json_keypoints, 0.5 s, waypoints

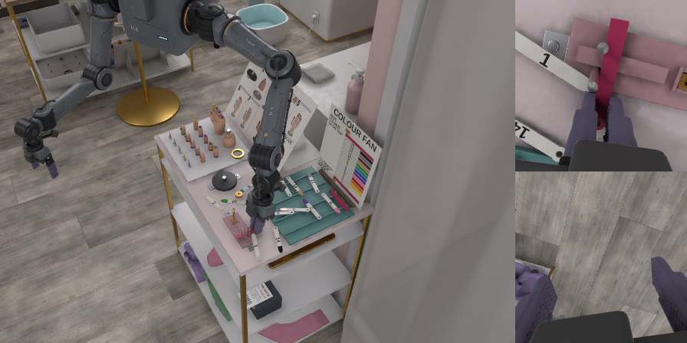R 526 -261 697, 0 0 -100, 0 -100 0, 94. L 422 642 797, 17 -7 -98, -44 -90 -1, 13. Base. Camera 1297 1164 2097, -60 -36 -71, -51 86 0
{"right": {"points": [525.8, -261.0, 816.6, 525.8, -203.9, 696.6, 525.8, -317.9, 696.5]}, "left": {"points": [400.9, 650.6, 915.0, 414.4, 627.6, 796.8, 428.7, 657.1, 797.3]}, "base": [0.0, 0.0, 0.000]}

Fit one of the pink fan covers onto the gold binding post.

{"right": {"points": [525.9, -260.9, 816.6, 525.9, -203.8, 696.6, 525.9, -317.8, 696.5]}, "left": {"points": [405.8, 640.7, 976.9, 421.1, 624.4, 858.5, 425.4, 644.0, 858.1]}}
